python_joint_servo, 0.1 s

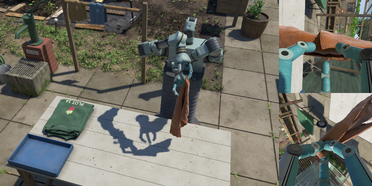R joints 119 11 -67 76 -136 107 54, 591 38 581, 67 32 -67, -73 44 -52, 0, tips 0 -10 144, 4 -1 145, -10 2 146. L joints 137 -4 -123 122 -155 117 132, 527 43 399, 90 33 -26, 4 55 84, 44, tips 0 30 147, 26 -15 147, -26 -15 147. Torso joints 378. Base. Camera 1757 86 1523, -71 -19 -68, -27 96 1
right.servo_j([2.069, 0.185, -1.172, 1.332, -2.375, 1.870, 0.948])
right.gripper.move(0.000)
right.move_thumb(0.000, -0.010, 0.144)
right.move_index(0.004, -0.001, 0.145)
right.move_middle(-0.010, 0.002, 0.146)
left.servo_j([2.383, -0.064, -2.143, 2.129, -2.702, 2.046, 2.312])
left.gripper.move(0.044)
left.move_thumb(0.000, 0.030, 0.147)
left.move_index(0.026, -0.015, 0.147)
left.move_middle(-0.026, -0.015, 0.147)
torso.move(0.378)
base.move(0.000, 0.000, 0.000)

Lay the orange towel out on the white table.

right.gripper.move(0.041)
right.move_thumb(0.000, 0.016, 0.125)
right.move_index(-0.031, -0.018, 0.109)
right.move_middle(0.030, -0.017, 0.108)
left.servo_j([2.367, -0.063, -2.156, 2.100, -2.723, 2.025, 2.307])
left.gripper.move(0.045)
left.move_index(0.027, -0.015, 0.147)
left.move_middle(-0.026, -0.016, 0.147)
